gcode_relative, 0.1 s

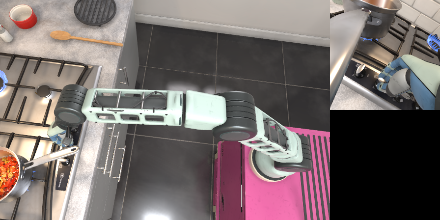R 1082 20 39, -20 26 -94, 98 0 -21, 6, tips 13 32 104, 20 50 105, 6 51 104, -8 33 49, -18 34 44. Camera 787 160 795, -1 -36 -93, -99 -11 5

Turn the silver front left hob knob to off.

G91 G1 X0.0 Y-0.1 Z0.0 A-0.6 B0.1 C4.1 S0.0
